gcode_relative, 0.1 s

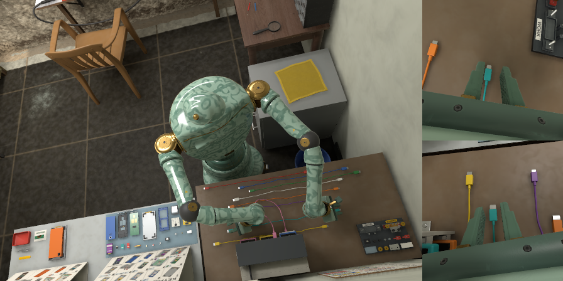R 497 -190 65, -14 -63 -76, -98 20 1, 25. L 678 292 47, 24 60 -76, 93 -36 0, 25. Base. Camera 727 -106 1577, -41 3 -91, 48 86 -18

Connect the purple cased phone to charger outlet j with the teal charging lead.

T1 G91 G1 X1.3 Y-0.7 Z-4.7 A0.1 B-0.2 C-0.2 S24.8
